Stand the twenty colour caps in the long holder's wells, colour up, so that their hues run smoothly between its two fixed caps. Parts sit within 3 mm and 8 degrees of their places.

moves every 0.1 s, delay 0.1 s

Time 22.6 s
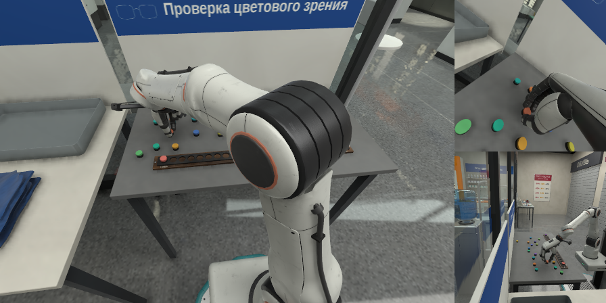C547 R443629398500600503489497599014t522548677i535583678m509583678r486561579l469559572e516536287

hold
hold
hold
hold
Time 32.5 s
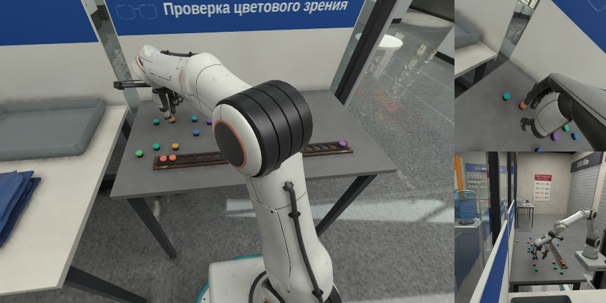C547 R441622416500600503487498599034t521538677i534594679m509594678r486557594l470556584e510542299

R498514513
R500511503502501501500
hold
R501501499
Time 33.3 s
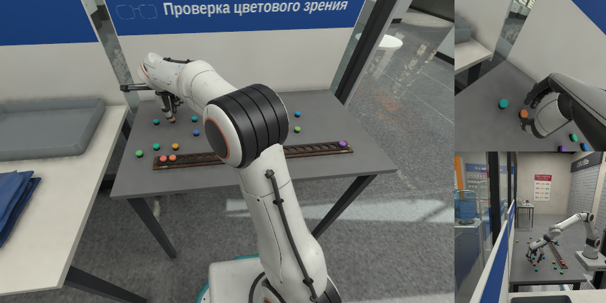C547 R439629423499600504489496599034t521538677i534594679m509594678r486557594l470556584e507546305

R501511499t500505500i500494500m500495500
R501504500t500504500i500496500m500495500
R501501499t500504500i500496500m500495500
R501500499t500504500i499495500m500495500
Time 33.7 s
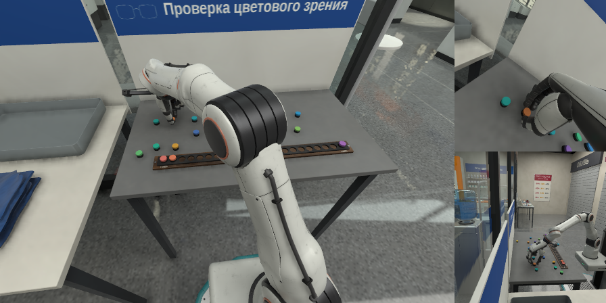C547 R439633423499600504489496599022t522544677i534587678m509588678r486557594l470556584e507547305

Rt500501500i499500500m500495500
Rt500503499i499499499m500499499
Rt500507498i500498499m499499499r500500498l500500498
Rt500508498i500497499m499499499r500500496l501500496
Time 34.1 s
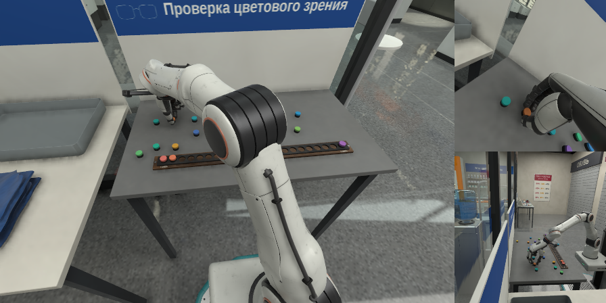C547 R439633423499600504489496599018t521545677i533585678m509584678r486557594l470556584e507547305

Rm500497499r500500496
Ri499496499r500500496l501501496
Rr500500496l501501496
Rr500501496
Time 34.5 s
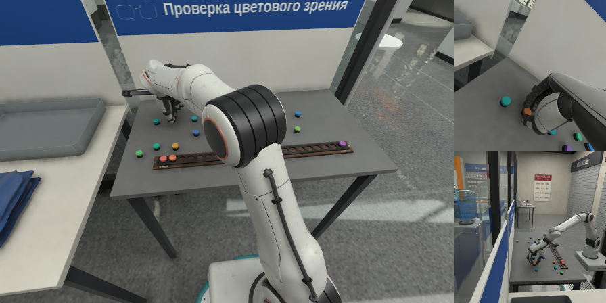C547 R439633423499600504489496599016t521547676i534584678m509585678r486557589l470556580e507547305

Rt501507498r500501496l500501497
Rm499496498r500501496l500501497
Rr500501496l500501497
Rr500501497l500501497
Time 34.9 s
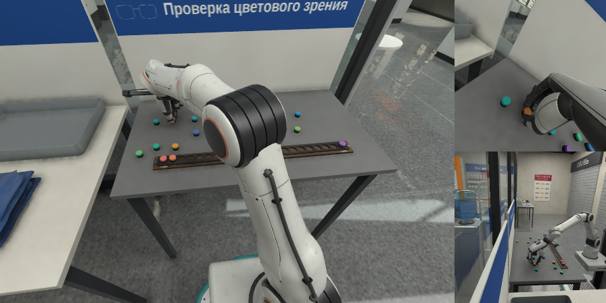C547 R439633423499600504489496599015t521548676i534584678m509584678r486558584l470558576e507547305

Rr500501497
Ri499496499r499502498
Rt501508498l500501499
Rr499502499
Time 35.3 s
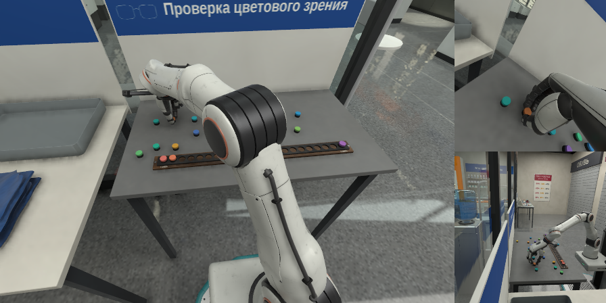C547 R439633423499600504489496599015t521547676i534584678m508584677r486559580l469559573e507547305

R501494499i499495499
R501486499
R503477491
R508471476t500509498
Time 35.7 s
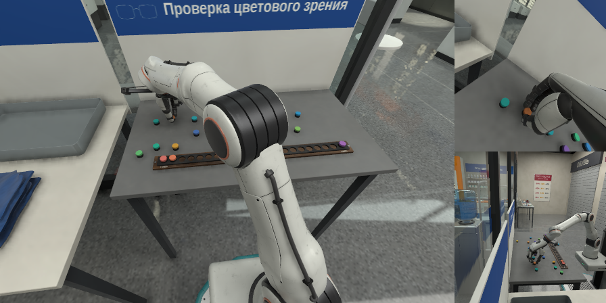C547 R440630423499600504489496599015t521547676i533584678m508584677r485560580l469560572e507546305

R513473462
R517482454i499495498m500496499
R518492450
R518496448
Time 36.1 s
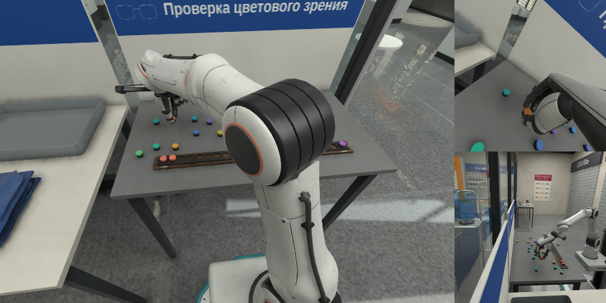C547 R445620407499600506489494599015t520548677i533584678m508584678r485560580l469560572e515538292

R518499447
R519500447
R519501448
R518502450
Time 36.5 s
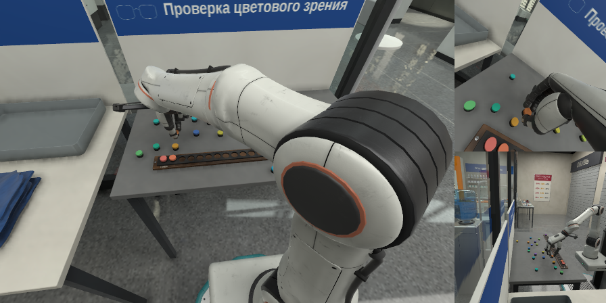C547 R453620384498600506489494599015t520547677i533583678m508584678r485560580l469560572e526531275

R516506455
R513511464
R509514477
R504514490
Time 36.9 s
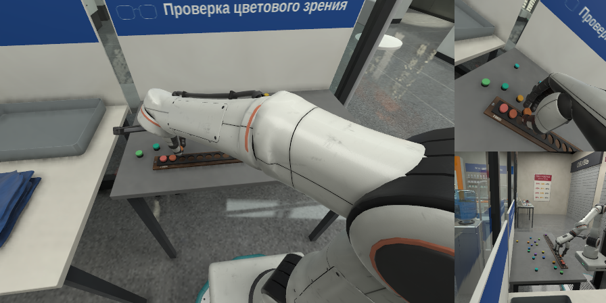C547 R458623367499600506489494599015t520547677i533583678m508584678r485560580l469560572e537530262

R501510498
R501505500
R501501500
hold
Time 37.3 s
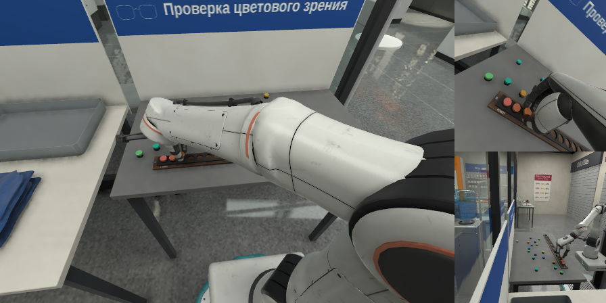C547 R459627366499600505489495599015t520547677i533583678m508584678r485560580l469560572e538530261

hold
hold
hold
R501500500
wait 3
R501503500
R501507500
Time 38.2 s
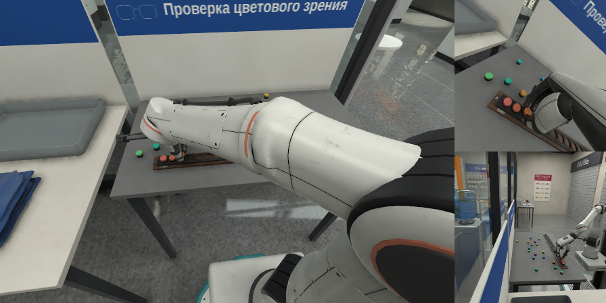C547 R459627366499600504489496599015t520547677i533583678m508584678r485560580l469560572e538530262

R501508500
R501506500
hold
hold
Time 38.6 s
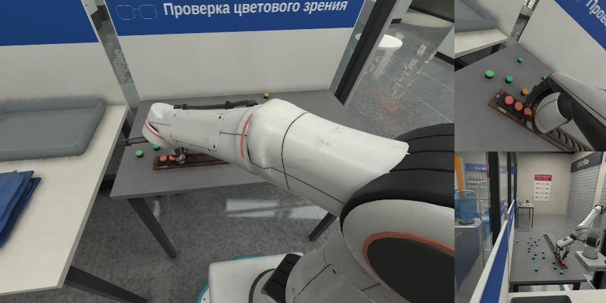C547 R459630366499600504489496599015t520547677i533583678m508584678r485560580l469560572e537530263

hold
R500499500500499500500t501505499i500498499m500498499
Rt500501500i500499500m500499500
R501500500500499500500t500499500i500501500m500501500
R501500499500499500500t500498500i500502500m500502500
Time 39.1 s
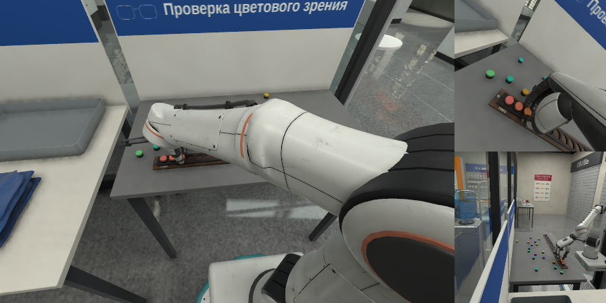C547 R459630366499600504488496599017t520546677i534584678m508584678r485560580l469560572e537530263

R501499499500499500500t500498500i500503500m500503500
R501499500501498500500t500497500i500503500m500503500
Rt500493500i500508500m500508500r500500504l501498504
R501498500500499500500t501495500r500498505l500498504
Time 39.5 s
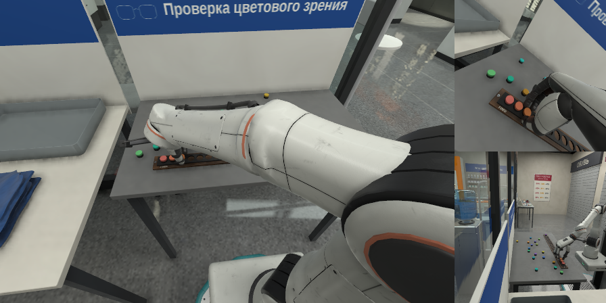C547 R459630366500600505485495599023t520543677i534588678m508588678r485560580l469560572e537530262

R501491499r500497510l501497508
R503483501l500499505
R513477510r500500505l500501504
R525478521r500500503l501500502
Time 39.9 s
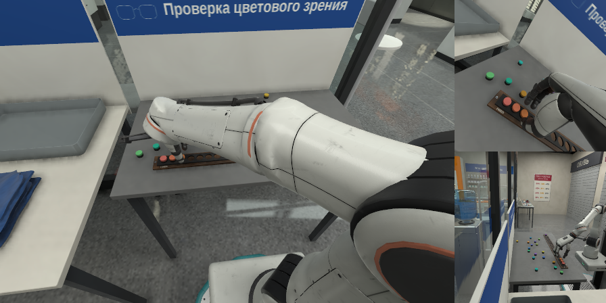C547 R460626367500600505485495599033t521539677i534594678m508594678r486557590l469557580e538530261

R534485528r500500503l501500502
R539491532500501500500
R541497533r500500502l500499502
R541499534
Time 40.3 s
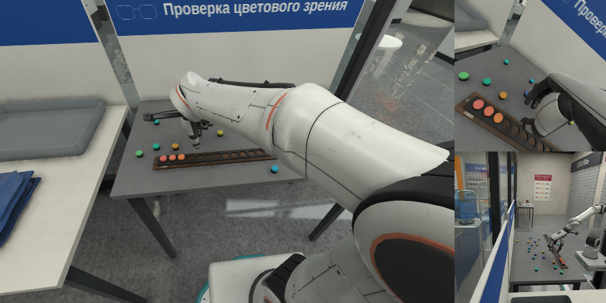C547 R474620379499600504485496599034t521539677i534594678m508594678r486557593l469557582e538530260

R540500533
R541500533501501500500l501499501
R541499533
R541500533
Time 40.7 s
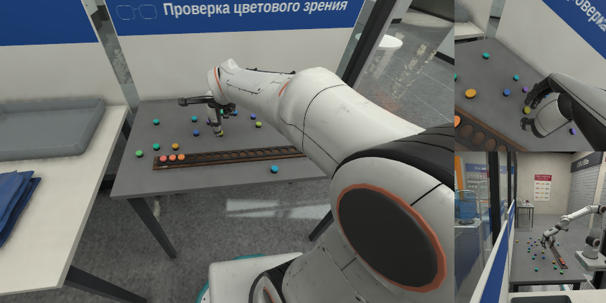C547 R492620394499600504485496599034t521539677i534594678m508594678r486557594l469555584e536530264

R541500533501501499500
R541500534
R541499533
R541500533501501500500
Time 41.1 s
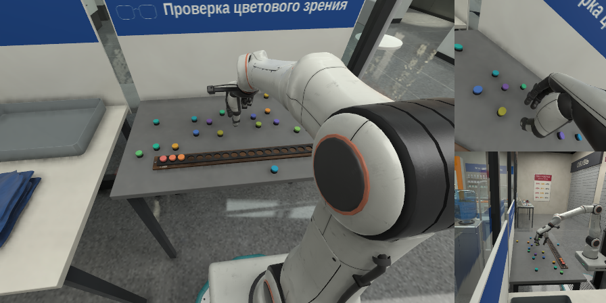C547 R509620409499600504486496599034t521539677i534594678m508594678r486557594l470555585e534531274

R541500533
R540500533
R540499534501501499500
R539500533
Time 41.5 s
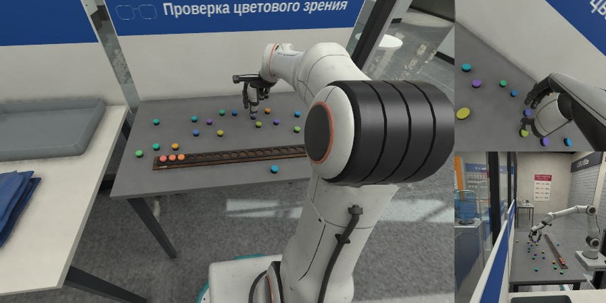C547 R527620424499600504486496599034t521539677i534594678m508594678r486557594l470555585e536533287

R539502531
R537506529501501500500
R529512523
R519516516
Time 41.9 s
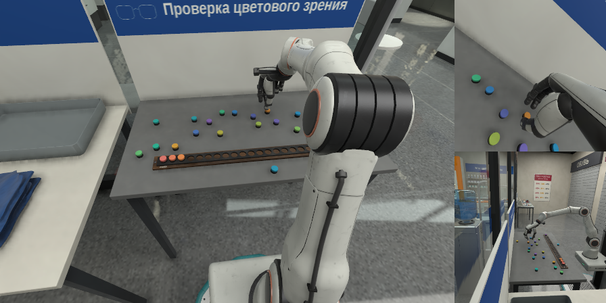C547 R543622437499600503487497599034t521539677i534594678m508594678r486557594l470555585e540539301

R510515508502501499500
R502511502
R499506498
hold
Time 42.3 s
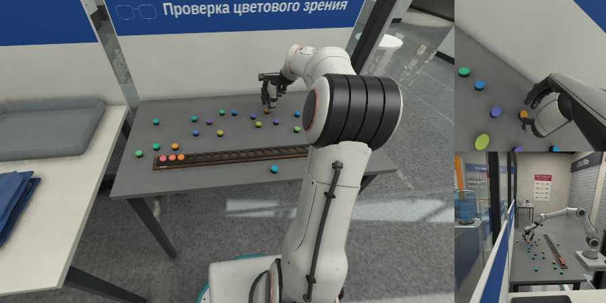C547 R547628441500600504488496599034t521539677i534594678m508594678r486557594l470555585e542542306

hold
hold
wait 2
R499499499
hold
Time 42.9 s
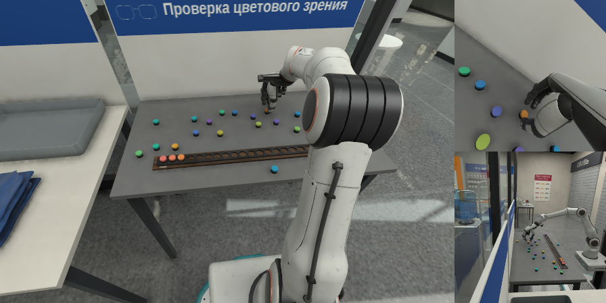C547 R547629441500600505488495599034t521539677i534594678m508594678r486557594l470555585e542541306

hold
hold
R500506499t500506500i500495500m501495500
R500512498
R500512498t500506500i500495500m500495500
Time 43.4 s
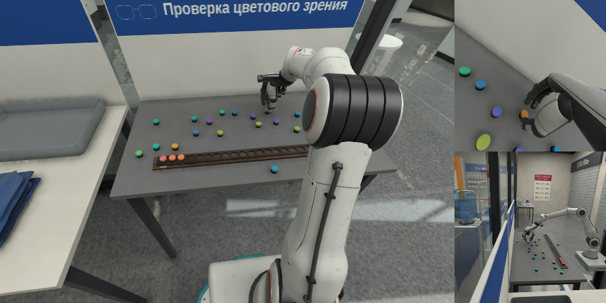C547 R546629441500600505488495599031t521540677i534593678m509593678r486557594l470555585e542542306

R500505499t500505500i500495500m500494500
Rt500505500i500495500
R500500499t500505500i500495500m500494500
Rt500500499i500495500m500500499
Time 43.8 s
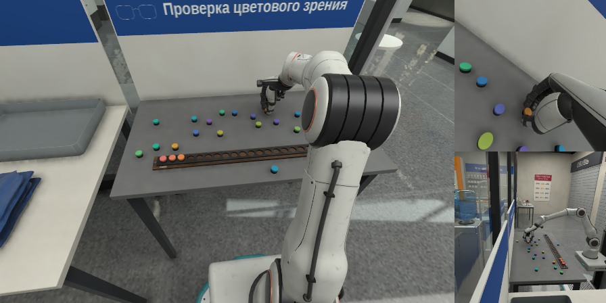C547 R546633440500600505488495599018t521547677i534586678m509586679r486557594l470555585e542542306

Ri500494500
Rt500506498i499499499m500496498r500500499
Rt501511498i499499499m500494499r500500496l500501497
Rt501512498l501501496
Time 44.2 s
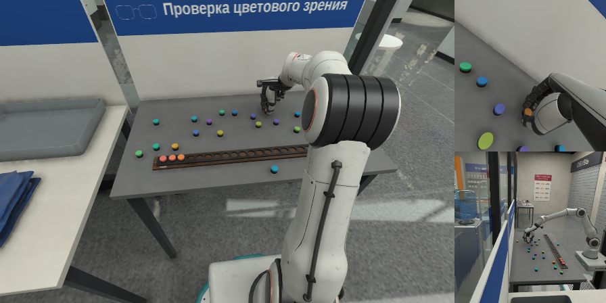C547 R546633440500600505488495599016t521546677i534582679m509586678r486557594l470555585e542542306

Rt501510498i499497499r500500496
Rt500509498r500500496l501501496
Rt500508498m499494498r500500496
R500498499r500501496l501501497
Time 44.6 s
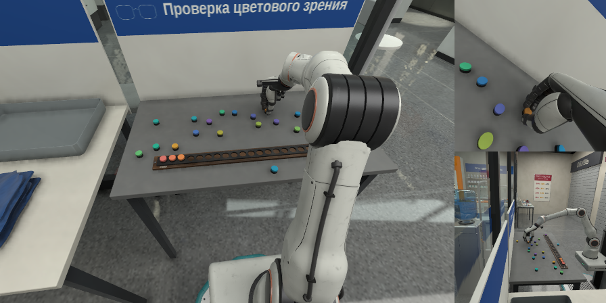C547 R546633440500600505488495599015t522548677i533584678m509586679r486557589l470556580e542542306

R500491499r500501496l500501497
R498482498
R489473489r500501496l500501497
R477471477
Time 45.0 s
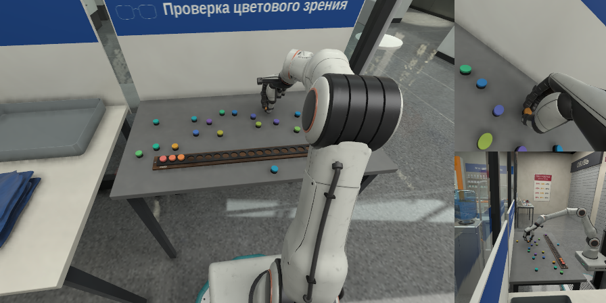C547 R546630440500600505488495599015t522548677i533583678m509585679r486558584l470558576e542541305

R467478469
R462487464t500510497m500494497r499502498l500501499
R461495463499500500500t500511497i500496498m500493497l500501499
R459498462i500495498
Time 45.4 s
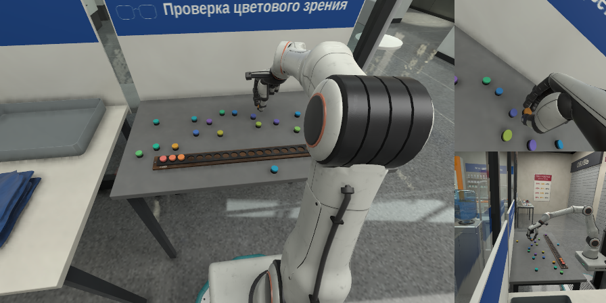C547 R533620428500600506488494599015t522548677i533583678m509585679r486559581l469559573e538535292

R461499463r500501499l500500499
R461500463i499496499
R460500463r500501499
R460500462
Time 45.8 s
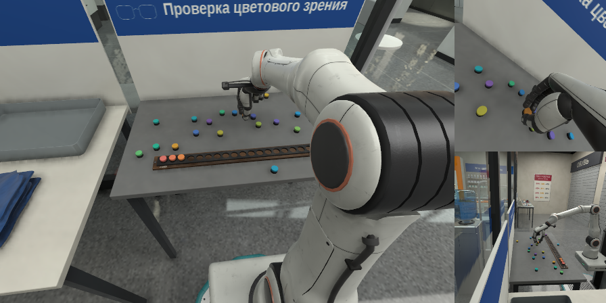C547 R516620412500600506489494599014t522548677i534583678m509585678r486561580l469559572e535531277

R460499462
R460499462
R460500463
R460500463
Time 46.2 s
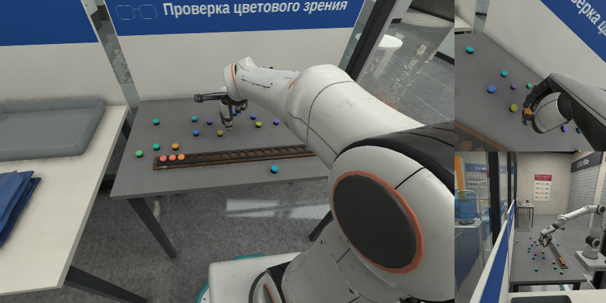C547 R498620396500600506489494599014t522548677i534583678m509585678r486561579l469559572e536530264

R460500463
R461500463
R460501463
R462504465
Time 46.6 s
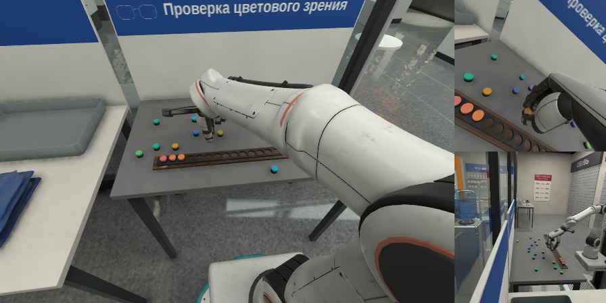C547 R481620380500600506489494599014t522548677i534583678m509585678r486561579l469559572e539530257

R469508471
R477513479
R487515488
R496514495
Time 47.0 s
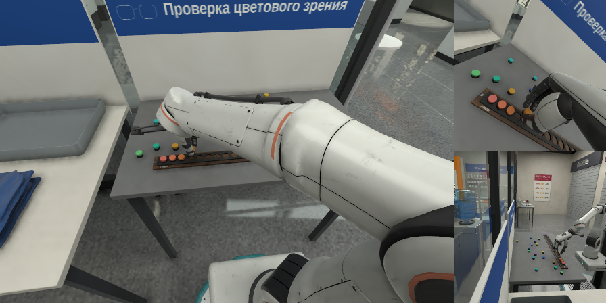C547 R467623368500600506489494599014t522548677i534583678m509585678r486561579l469559572e541530257

R501508499
Rt499508498i500498499
hold
hold
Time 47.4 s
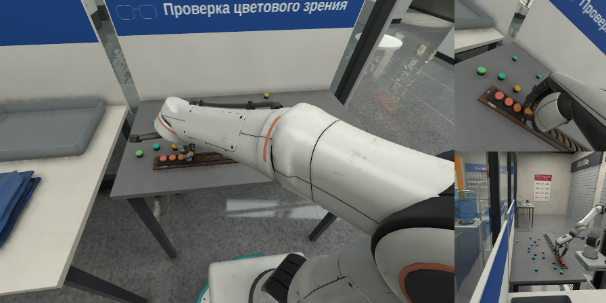C547 R466627366500600505488495599014t522548677i534583678m509585678r486561579l469559572e541530258

Ri499498500l501500501
hold
R502499501
hold
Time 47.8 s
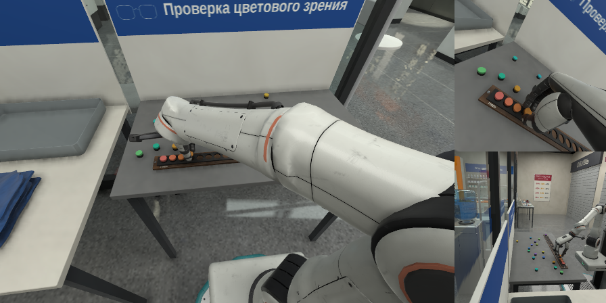C547 R466627366499600504488496599015t521548677i534583678m509585678r486561580l469559573e541530258

Rt499509497
hold
Rm500493497
R501500500t499510498l500500499
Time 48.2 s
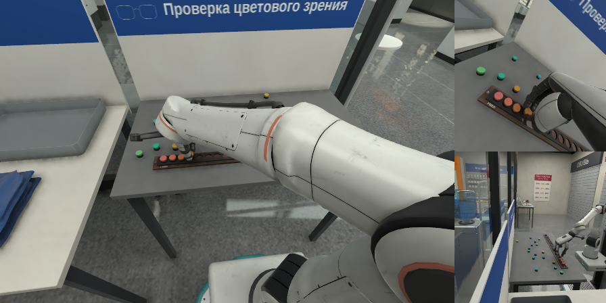C547 R467627367499600504488496599015t521548677i534583678m509585678r486561580l469559573e541530258

R501504500i500497499
R500507500
R500507500t500510497m499492497l501500500
R501506500
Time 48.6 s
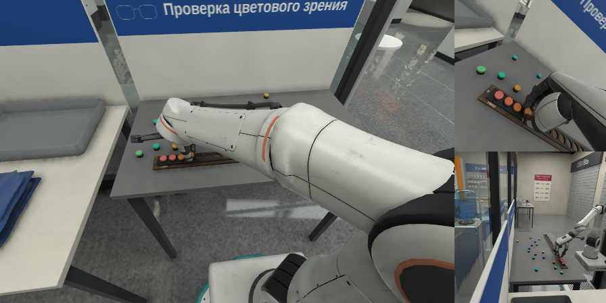C547 R466628367499600504488496599015t521548677i534583678m509585678r486561579l468559572e540530259

Rt500511497
R501501500m500492496
Ri499497499
hold
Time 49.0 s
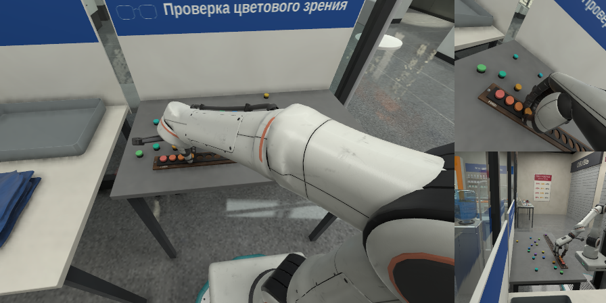C547 R466630367499600504488496599014t521548677i534582678m509585678r486561579l469560572e540530259

Rt500508498i499498500m500494498
Rt500503499i500499500m500498499
R501499500500499500500t500499500i500501500m500501500
Rt500499500i500501500m500501500
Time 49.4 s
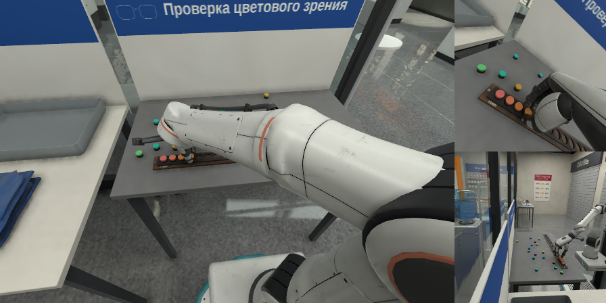C547 R466630367499600504488496599015t521548677i534583678m509585678r486561579l469560572e540530259

R501499499500499500500t500498500i500502500m500502500
Rt500498500i500503500m500502500
R500500500500498500500t500494500i500506500m500506500r500499502l500499502
R500500500t500493500i500509500m500508500
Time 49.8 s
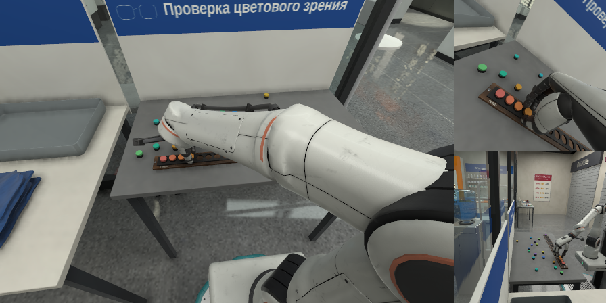C547 R467630367500600504487496599020t521545677i534585678m509588678r486561579l469560572e540530259

R501498500t500495499m500505500r500497508l501497507
R501491500r500498505l501498504
R500485500500499500500r500496506l501498508
R496481504500494500500r500498505
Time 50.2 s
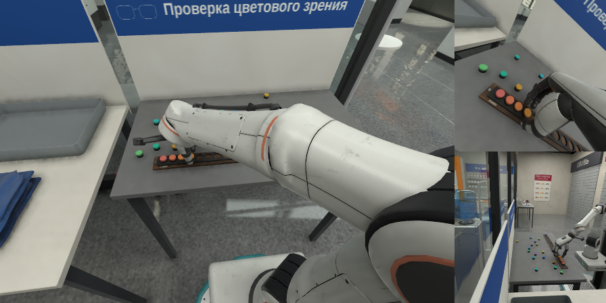C547 R466629367500600504485496599034t521539677i534594678m509594678r486558586l469557578e540530258

R492480509500489500500r500498504l501499506
R489484512500486500500r500500503
R487490513500484501500r500501502
R487495513500484501500r500501502
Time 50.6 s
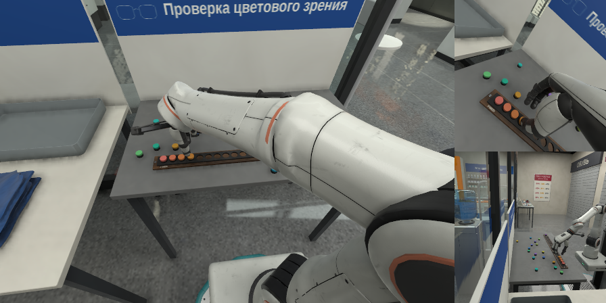C547 R463621370500600504471496596034t521539676i534594678m509594678r486556591l470555584e539530259

R488497513500485501500r500501502
R488500513500485501500
R488501513500484501500
R488504513500484501500
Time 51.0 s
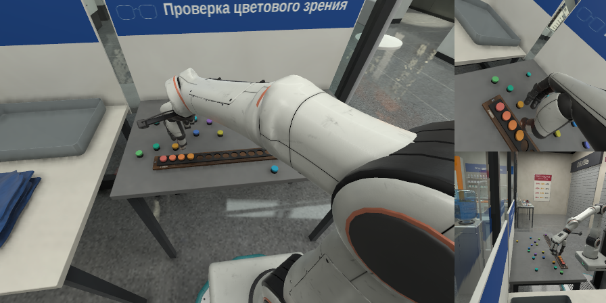C547 R457620376499600504449496586034t521539676i534594678m509594678r486557594l470555585e535530265

R488506513500485502500
R489511512500487502500
R491516509500489502500
R495516505500494501500
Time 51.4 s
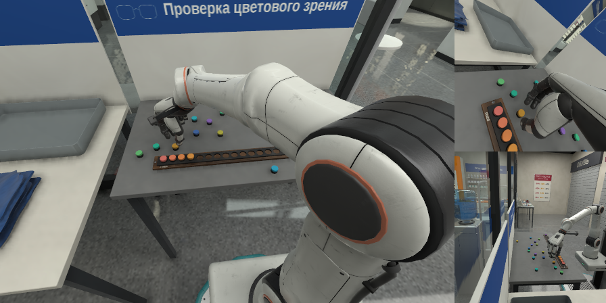C547 R451623381498600503431496572034t521539676i534594678m509594678r486557594l470555585e530531273

R499512501
R501506498
hold
R501499499
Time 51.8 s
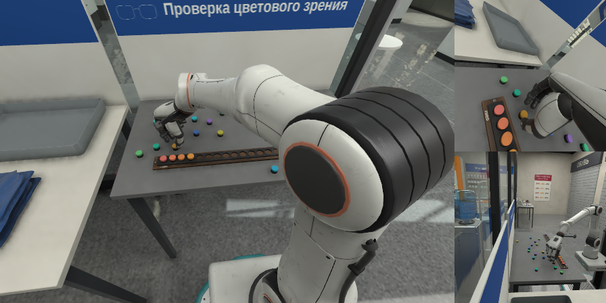C547 R450629383497600503427496568034t521539676i534594678m509594678r486557594l470555585e528532277

hold
R501500500t500502500i500497500m500497500
R502506499t500504500i500494500m500495500
R502512498m500495500
R501511498t500504501i500494500m500494500
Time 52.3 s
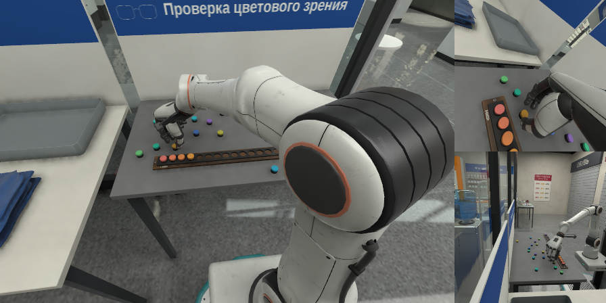C547 R450630382497600503427496569029t521541676i534591678m509592678r486557594l470555585e528532277

R501506499t500503500i500494500m500495500
Rt500504500i500494500m500494500
Rt500506500i500494500m500494500
Rt500500499i500498500m500494500
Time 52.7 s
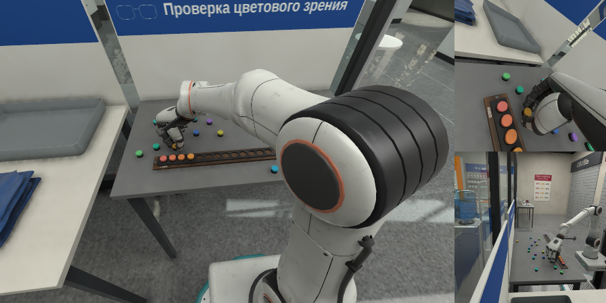C547 R450633382497600503427496569018t521545677i534584678m509585678r486557594l470555585e528532278

Rt500504499i499498499m500499499r500500499l500500499
Rt501508497i499497498m500498497r500501497l500501497
Rt501511497i499496498r500500496l501501496
Rm500497499r500500496l501501496
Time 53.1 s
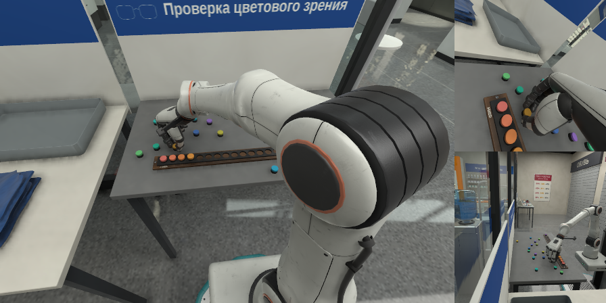C547 R450633382497600503427496569016t521545677i534582678m509583678r486557593l469555584e528532278

Ri499495499m500495499r500500496l501501496
Rt501508498r500500496l501501497
Rr500501496l501501497
R501498499m499495498r500501496l500501497
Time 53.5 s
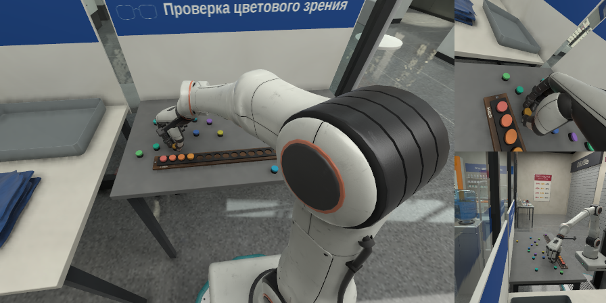C547 R450633382497600503427496569015t521546676i534582678m509583678r486557587l470557579e528532278

R501491499
R502484499500501500500t501509498i499495498r499501496l500501497
R508477496501505500500l500501497
R514475492500511500500t501510498r499501497
